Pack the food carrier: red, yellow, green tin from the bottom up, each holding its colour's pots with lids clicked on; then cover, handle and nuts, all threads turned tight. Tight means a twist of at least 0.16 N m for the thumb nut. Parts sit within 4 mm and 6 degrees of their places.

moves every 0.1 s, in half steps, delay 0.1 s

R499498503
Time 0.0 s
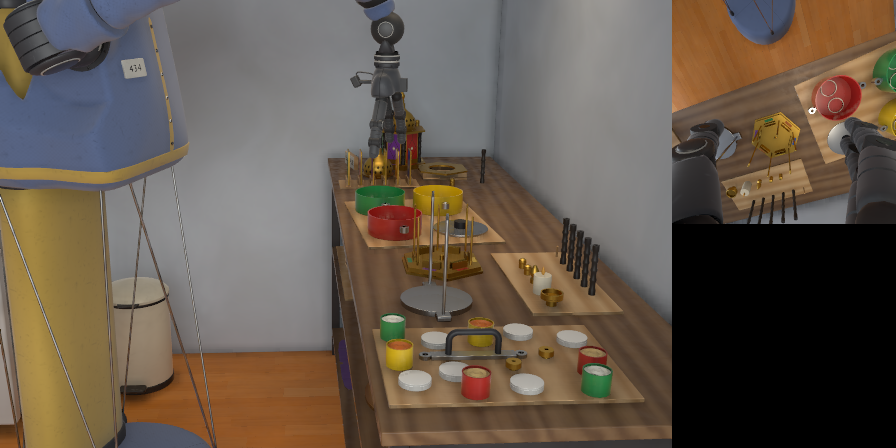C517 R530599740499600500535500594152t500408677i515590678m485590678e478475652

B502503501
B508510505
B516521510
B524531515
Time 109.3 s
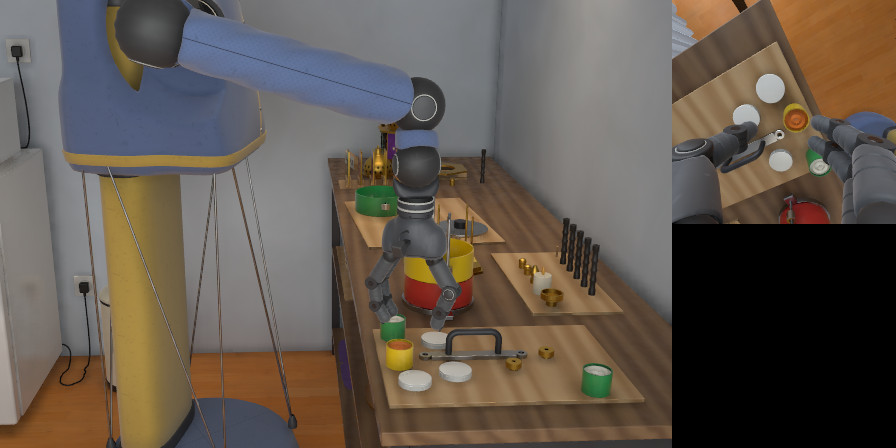C517 R532643578499600502409499542068t500454676i515545678m485544678e431521581

R500518439497472499500e515516502
R499520463497482499500e508518500
R497520484497492499500
R499510498
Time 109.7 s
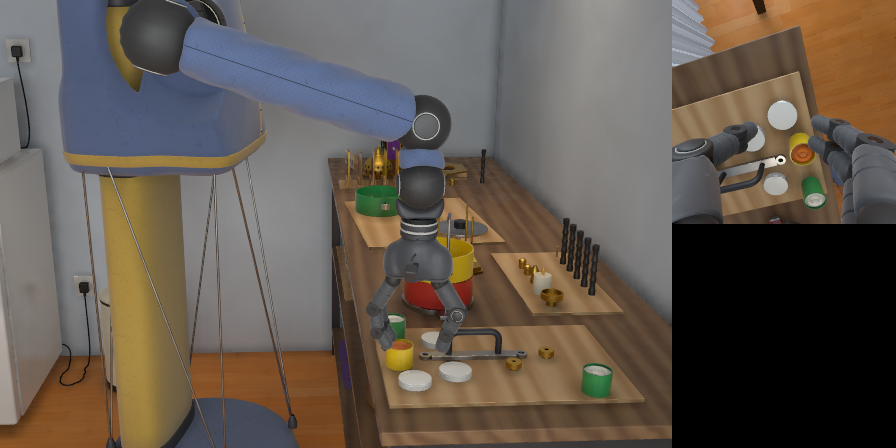C517 R533648569499600501404499529068t500454676i515545678m485544678e432523581

hold
hold
hold
hold
hold
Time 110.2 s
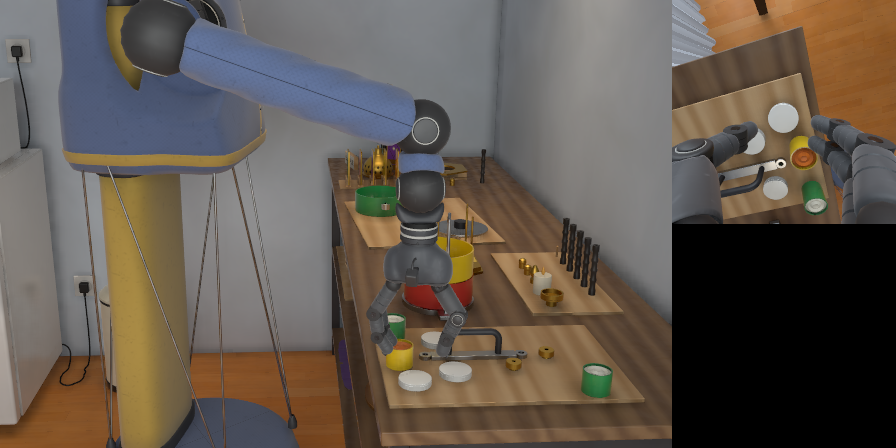C517 R533649569499600501404499528068t500454676i515545678m485544678e432523581

hold
R499516504
R501536504
R501546504e517528501
R501544504
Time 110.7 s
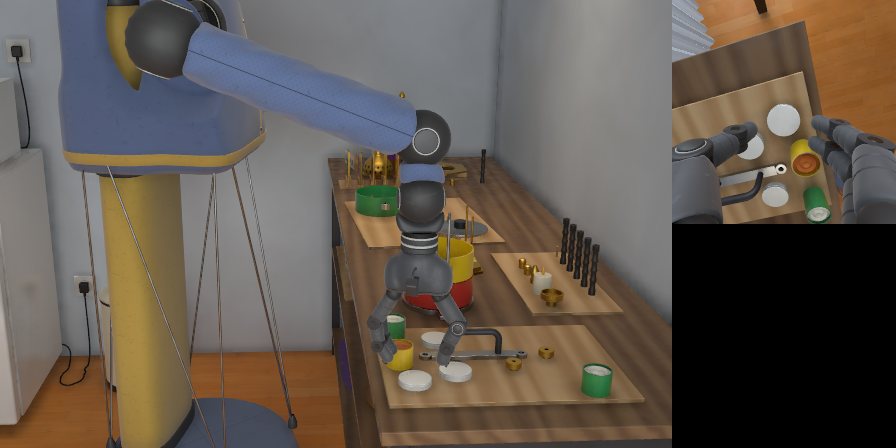C517 R533655569499600501404499528068t500454676i515545678m485544678e434526581

R499536504
R501522504
R499514504
R499510503
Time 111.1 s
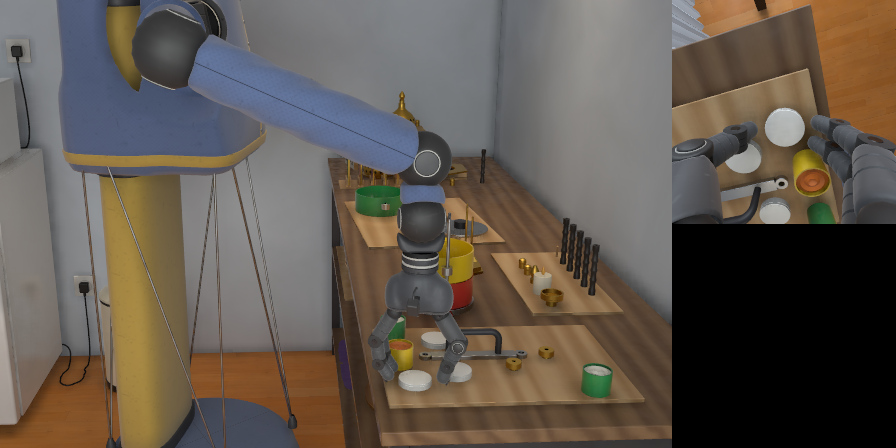C517 R533662569499600501404499528068t500454676i515545678m485544678e436528581

R499506503
hold
hold
R496498501
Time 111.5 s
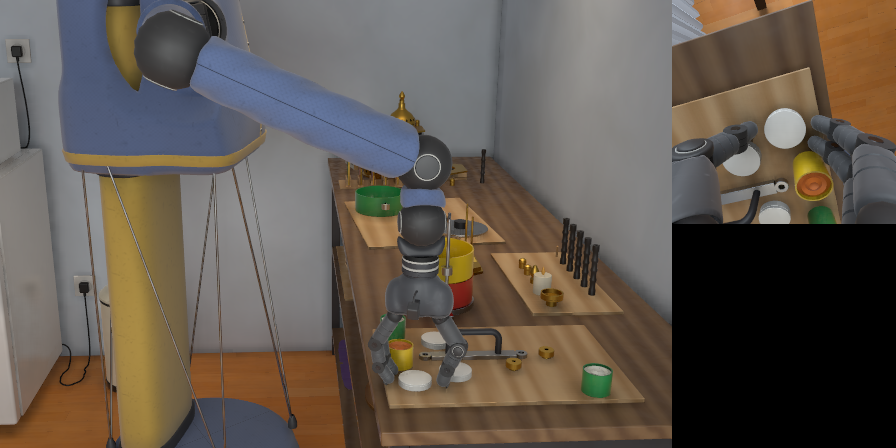C517 R533663569499600501404499528068t500454676i515545678m485544678e437529581

Rt500504500i500496500m500496500
Rt500512500i500488500m500488500
R499496503t500512500i500488500m500488500
Rt500512500i500488500m500488500
Rt500503500i500497500m500498500
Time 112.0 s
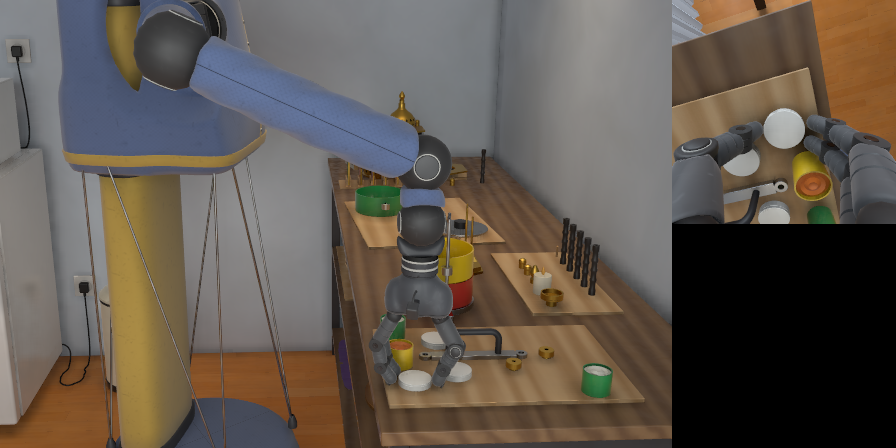C517 R533663570499600501404499528049t500464677i515536678m485535678e437529581

Rt500502499i500499499m500499499
Rt500503499i500498499m500498499
R498488501t500506499i500495499m500495499
R497472503
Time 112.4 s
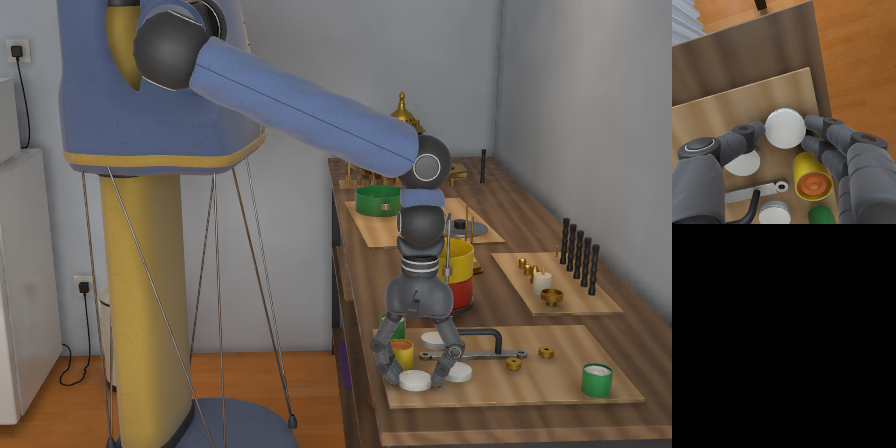C517 R533662569499600501404499528048t500464677i515535678m485535678e436529581

R498450507500506500500
R497434511500514500500
R497434518500524500500
R495448525500532500500
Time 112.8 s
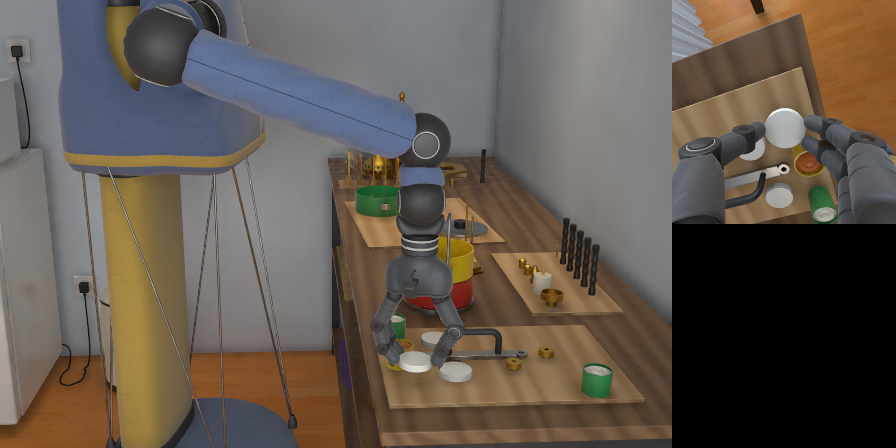C517 R533652571500600501406500535048t500464677i515535678m485534678e433527581

R496464528501536502500
R496474528501536502500
R498482526500536500500e503492501
R496486526500538500500e500496500
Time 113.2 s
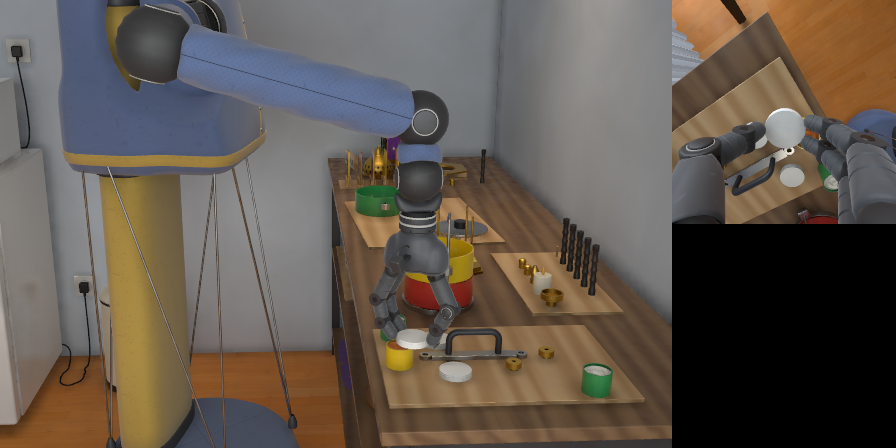C517 R533646576500600501418499558048t500464677i515535678m485534678e430526580

R496486526500538500500e500500500
R494490527501536502500
R494492527503536501500
R496492526502536499500
